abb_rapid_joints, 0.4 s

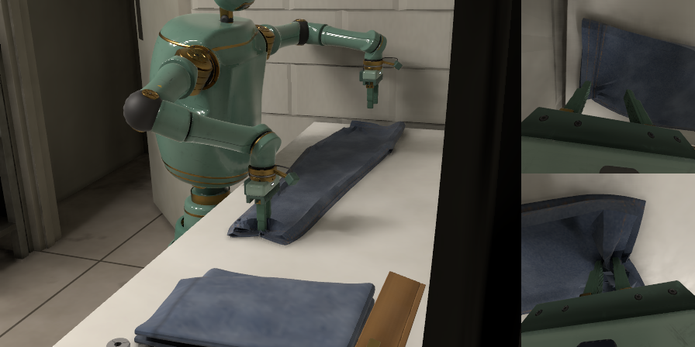R joints 67 86 -84 126 95 -84 67, 341 -393 18, 0 -2 -100, 1 -100 2, 18. L joints 81 87 -77 104 120 -102 48, 410 498 117, 0 0 -100, 0 -100 0, 60. Torso joints 281. Base. Camera 923 -1831 700, -36 87 -33, 93 37 -4
T_ROB_R: MoveAbsJ [67.3,85.8,-84.3,125.6,95.0,-84.0,67.2], vmax, fine, tool0;
T_ROB_R: g_MoveTo 18.4;
T_ROB_L: MoveAbsJ [81.2,87.1,-76.7,103.6,119.7,-102.2,48.2], vmax, fine, tool0;
T_ROB_L: g_MoveTo 60.4;
Set_torso [280.5];
Set_base [0.0,0.0,0.0];

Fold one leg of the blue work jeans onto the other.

T_ROB_R: MoveAbsJ [67.1,85.1,-84.4,125.8,95.0,-84.1,68.0], vmax, fine, tool0;
T_ROB_R: g_MoveTo 10.7;
T_ROB_L: MoveAbsJ [81.3,87.0,-76.7,103.6,119.8,-102.3,48.3], vmax, fine, tool0;
Set_base [0.2,0.0,0.0];
